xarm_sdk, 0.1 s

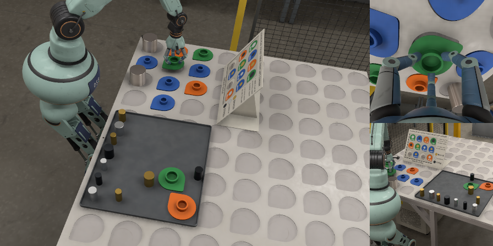R 386 269 45, 0 0 -100, -98 20 0, 45, tips 0 -31 146, 26 15 146, -27 16 146. Base. Camera 596 -1283 1292, -5 67 -74, 98 16 7
arm.set_servo_cartesian([386.1, 269.2, 45.5, 180.0, -0.1, -101.5])
arm.set_gripper_position(272)
arm.move_thumb(0.0, -30.6, 146.1)
arm.move_index(26.3, 15.2, 146.2)
arm.move_middle(-27.0, 15.7, 145.8)
base.move(0.0, 0.0, 0.0)

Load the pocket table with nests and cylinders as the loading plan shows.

arm.set_servo_cartesian([387.3, 267.2, 35.5, 182.0, -0.5, -101.5])
arm.set_gripper_position(184)
arm.move_thumb(0.0, -14.8, 140.9)
arm.move_index(6.3, 3.4, 137.2)
arm.move_middle(-7.1, 4.4, 137.5)
base.move(-0.1, -0.2, 0.0)
